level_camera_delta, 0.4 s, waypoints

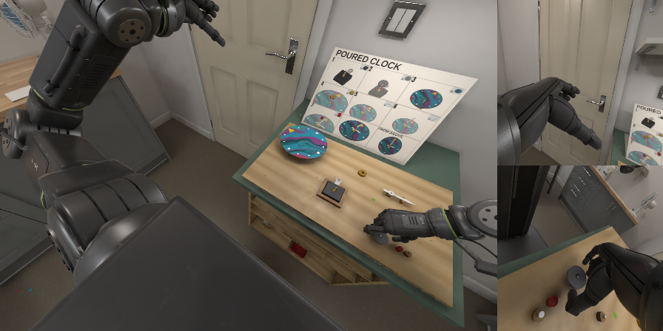R 356 475 113, -1 100 0, -96 0 28, 34, tips 13 7 93, 13 72 94, 5 37 63, -8 34 55, -18 33 50. L -69 109 468, 74 55 38, 21 35 -91, 81, tips 13 10 103, 18 -89 104, 3 -89 105, -11 -90 102, -24 -88 86. Base. Camera 504, 0 80 60, 100 0 0

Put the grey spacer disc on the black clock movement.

R500508500500500500491t500506497i500494498m500500499r500501500l499500500 L500500500 B500500500
